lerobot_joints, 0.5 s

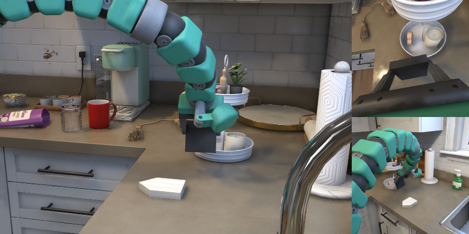R joints 14 20 7 14 34 20 86, 752 -123 112, 39 46 -80, 77 -64 0, 82. Torso joints 418. Camera 108 -942 424, 55 80 -26, 83 -56 1
{"j1.pos": 14.5, "j2.pos": 19.9, "j3.pos": 6.9, "j4.pos": 14.1, "j5.pos": 34.2, "j6.pos": 19.6, "j7.pos": 85.8, "grip.pos": 75, "t1.pos": 418.5}

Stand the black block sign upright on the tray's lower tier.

{"j1.pos": -0.3, "j2.pos": 16.8, "j3.pos": 22.6, "j4.pos": 19.1, "j5.pos": 49.0, "j6.pos": 10.7, "j7.pos": 69.0, "grip.pos": 66, "t1.pos": 418.4}
